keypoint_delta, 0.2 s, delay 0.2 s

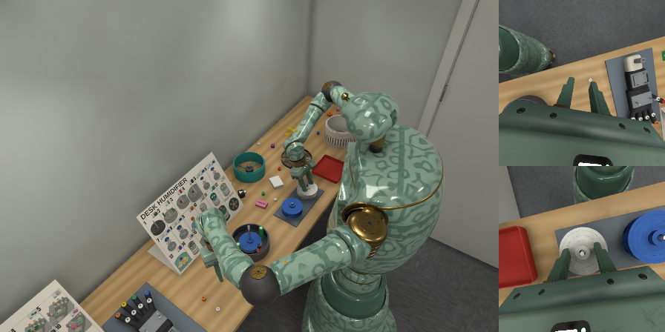R 197 1188 1090, 31 92 -24, -60 -1 -80, 45. L -135 1037 572, 14 94 -31, -91 -1 -42, 28. Base. Camera 1251, -4 69 72, 100 6 0

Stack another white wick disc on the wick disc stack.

R501501500475500468523501532 L500500500 B500500500
